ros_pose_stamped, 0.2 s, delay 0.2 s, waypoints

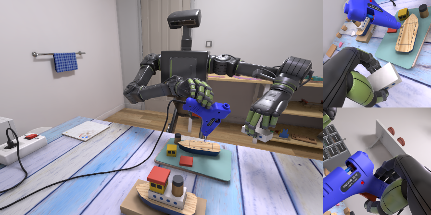R 610 177 204, 85 23 -47, 26 60 75, 44, tips 15 13 124, 21 71 126, 4 73 125, -13 76 122, -28 69 109. L 518 354 118, 0 -1 -100, -77 64 -1, 35, tips 15 -20 124, 23 -71 125, 7 -70 125, -10 -43 56, -22 -42 51. Base. Camera 1061 222 370, -88 -32 -34, -34 94 0
right_pose: {position: {x: 0.6103, y: 0.1774, z: 0.2039}, orientation: {x: 0.322, y: 0.796, z: 0.308, w: 0.409}}
right_gripper: {position: 0.0443}
right_thumb: {thumb_x: 0.0150, thumb_y: 0.0128, thumb_z: 0.1244}
right_index: {index_x: 0.0207, index_y: 0.0711, index_z: 0.1255}
right_middle: {middle_x: 0.0038, middle_y: 0.0733, middle_z: 0.1254}
right_ring: {ring_x: -0.0133, ring_y: 0.0758, ring_z: 0.1215}
right_little: {little_x: -0.0281, little_y: 0.0694, little_z: 0.1088}
left_pose: {position: {x: 0.5180, y: 0.3539, z: 0.1179}, orientation: {x: -0.424, y: 0.905, z: -0.004, w: 0.001}}
left_gripper: {position: 0.0353}
left_thumb: {thumb_x: 0.0153, thumb_y: -0.0203, thumb_z: 0.1242}
left_index: {index_x: 0.0235, index_y: -0.0707, index_z: 0.1252}
left_middle: {middle_x: 0.0067, middle_y: -0.0704, middle_z: 0.1255}
left_ring: {ring_x: -0.0100, ring_y: -0.0431, ring_z: 0.0557}
left_little: {little_x: -0.0217, little_y: -0.0416, little_z: 0.0509}
base: {forward: 0.0000, left: 0.0000, turn_left: 0.000}

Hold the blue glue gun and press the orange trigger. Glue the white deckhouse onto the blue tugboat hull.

right_pose: {position: {x: 0.6110, y: 0.1756, z: 0.2039}, orientation: {x: 0.322, y: 0.796, z: 0.309, w: 0.409}}
right_gripper: {position: 0.0299}
right_thumb: {thumb_x: 0.0153, thumb_y: 0.0289, thumb_z: 0.1224}
right_index: {index_x: 0.0210, index_y: 0.0647, index_z: 0.1238}
right_middle: {middle_x: 0.0039, middle_y: 0.0677, middle_z: 0.1241}
right_ring: {ring_x: -0.0133, ring_y: 0.0739, ring_z: 0.1214}
right_little: {little_x: -0.0282, little_y: 0.0690, little_z: 0.1088}
left_gripper: {position: 0.0206}
left_thumb: {thumb_x: 0.0161, thumb_y: -0.0337, thumb_z: 0.1216}
left_index: {index_x: 0.0227, index_y: -0.0647, index_z: 0.1240}
left_middle: {middle_x: 0.0062, middle_y: -0.0626, middle_z: 0.1224}
left_ring: {ring_x: -0.0102, ring_y: -0.0434, ring_z: 0.0555}
left_little: {little_x: -0.0210, little_y: -0.0407, little_z: 0.0516}
base: {forward: 0.0000, left: -0.0003, turn_left: 0.000}
